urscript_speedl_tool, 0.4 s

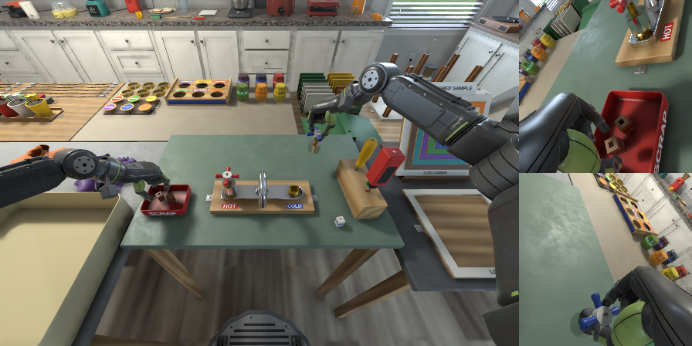R 188 396 527, 0 100 0, -72 1 70, 10, tips 15 29 124, 16 64 125, 7 45 63, -10 43 56, -22 42 51. L -317 511 375, 0 100 1, -70 1 -71, 21, tips 15 -22 125, 15 -72 126, 6 -44 72, -10 -41 65, -21 -39 58. Base. Head 0 48. Camera 1391, 0 75 67, 100 0 0

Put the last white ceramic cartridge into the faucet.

speedl(in_tool([0.000, 0.000, 0.000, 0.00, 0.00, 0.00]), a=5) # right
rq_move(255) # right
set_thumb([0.000, 0.000, 0.000]) # right
set_index([0.000, 0.000, 0.000]) # right
set_middle([0.000, 0.000, 0.000]) # right
set_ring([0.000, 0.000, 0.000]) # right
set_little([0.000, 0.000, 0.000]) # right
speedl(in_tool([0.049, -0.037, -0.129, 0.00, 0.00, -0.07]), a=5) # left
rq_move(199) # left
set_thumb([0.000, 0.000, 0.000]) # left
set_index([0.000, 0.000, 0.000]) # left
set_middle([0.000, 0.000, 0.000]) # left
set_ring([0.000, 0.000, 0.003]) # left
set_little([0.000, 0.000, 0.000]) # left
set_base([0.000, 0.000, 0.000])
set_head([0.00, 0.00])
